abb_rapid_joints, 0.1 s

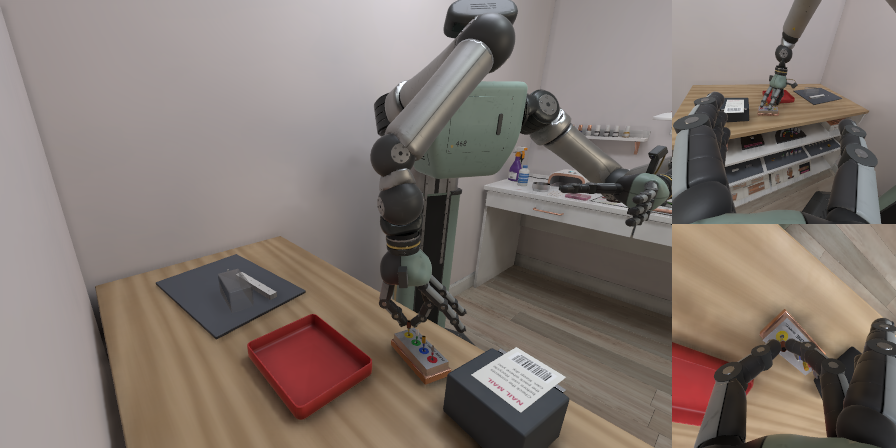R joints 116 -8 134 105 52 13 118, 500 -377 68, 4 11 -99, 49 87 12, 3, tips 0 -12 145, 23 96 135, 0 9 147, -23 91 138. L joints 27 44 -21 112 -57 31 143, 479 50 267, 0 -100 -7, -100 -1 5, 126, tips 0 76 145, 23 -74 147, 0 -74 147, -23 -74 147. Torso joints 692. Base. Camera 988 -640 453, -92 23 -33, 25 97 -1
T_ROB_R: MoveAbsJ [115.6,-8.0,134.5,104.8,52.2,12.8,118.1], vmax, fine, tool0;
T_ROB_R: g_MoveTo 3.4;
T_ROB_R: Set_thumb [0.0,-12.3,144.8];
T_ROB_R: Set_index [23.0,96.0,134.9];
T_ROB_R: Set_middle [0.0,8.8,146.8];
T_ROB_R: Set_ring [-23.0,91.0,138.1];
T_ROB_L: MoveAbsJ [26.6,44.3,-20.7,112.3,-56.8,30.7,142.8], vmax, fine, tool0;
T_ROB_L: g_MoveTo 126.1;
T_ROB_L: Set_thumb [0.0,75.7,144.9];
T_ROB_L: Set_index [23.0,-74.1,146.5];
T_ROB_L: Set_middle [0.0,-74.1,146.5];
T_ROB_L: Set_ring [-23.0,-74.1,146.5];
Set_torso [692.5];
Set_base [0.0,0.0,0.0];

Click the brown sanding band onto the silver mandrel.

T_ROB_R: MoveAbsJ [115.5,-8.0,134.5,104.7,52.2,12.8,118.2], vmax, fine, tool0;
T_ROB_R: g_MoveTo 0.0;
T_ROB_R: Set_thumb [0.0,-10.3,143.8];
T_ROB_R: Set_index [23.0,96.3,135.0];
T_ROB_R: Set_middle [0.0,4.7,144.8];
T_ROB_R: Set_ring [-23.0,90.9,138.2];
